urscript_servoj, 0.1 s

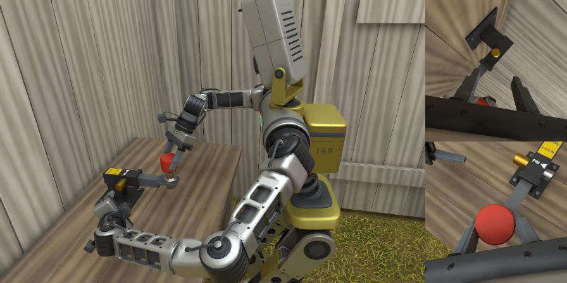R joints 78 22 -71 119 -120 89 53, 415 26 178, 42 31 -85, 61 -79 1, 55. L joints 56 57 -65 79 -28 53 27, 539 193 135, 29 -93 -23, 49 -6 87, 55. Torso joints 388. Base. Camera 172 907 729, 9 -88 -47, -100 -9 -3
servoj([1.3629, 0.3783, -1.2460, 2.0684, -2.0915, 1.5612, 0.9174]) # right
rq_move(127) # right
servoj([0.9794, 0.9901, -1.1402, 1.3739, -0.4831, 0.9196, 0.4738]) # left
rq_move(129) # left
set_torso([0.388])
set_base([0.000, 0.000, 0.0000])

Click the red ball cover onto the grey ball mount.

servoj([1.3376, 0.3850, -1.2678, 2.0703, -2.1253, 1.5398, 0.9163]) # right
rq_move(152) # right
set_base([0.000, 0.000, 0.0005])
